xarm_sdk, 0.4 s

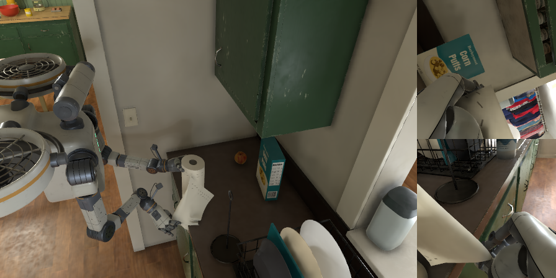R 376 -109 932, 66 7 -75, 10 -100 0, 0, tips 17 41 122, 22 51 126, 3 43 124, -12 46 122, -28 88 110. L 483 -3 1177, 36 -87 32, -93 -37 3, 90, tips 13 7 123, 20 -101 126, 3 -95 127, -13 -97 123, -29 -105 101. Camera 249 -1013 2107, 23 76 -60, 96 -29 1
right.set_servo_cartesian([376.3, -109.0, 931.6, -179.8, -41.3, 5.6])
right.set_gripper_position(0)
right.move_thumb(17.0, 41.1, 121.8)
right.move_index(22.3, 51.4, 126.0)
right.move_middle(3.2, 43.4, 124.0)
right.move_ring(-12.2, 46.4, 122.0)
right.move_little(-27.6, 87.7, 109.7)
left.set_servo_cartesian([483.2, -2.5, 1177.4, 5.9, -71.0, 106.5])
left.set_gripper_position(800)
left.move_thumb(13.4, 7.2, 123.4)
left.move_index(20.3, -101.1, 125.7)
left.move_middle(3.2, -95.3, 126.8)
left.move_ring(-13.1, -96.9, 123.1)
left.move_little(-28.7, -105.5, 101.1)

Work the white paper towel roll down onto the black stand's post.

right.set_servo_cartesian([355.6, -105.6, 931.0, -179.5, -40.6, 5.8])
right.move_thumb(18.6, 62.2, 110.5)
right.move_index(18.3, 30.5, 116.2)
right.move_middle(4.8, 38.4, 120.6)
right.move_ring(-12.2, 47.5, 122.0)
right.move_little(-27.5, 88.4, 109.8)
left.set_servo_cartesian([475.8, -4.0, 1177.1, 7.0, -70.7, 105.4])
left.set_gripper_position(669)
left.move_thumb(17.3, -13.8, 125.3)
left.move_index(18.5, -92.0, 127.7)
left.move_middle(3.8, -81.2, 126.4)
left.move_ring(-13.1, -95.6, 123.3)
left.move_little(-28.7, -105.6, 101.0)
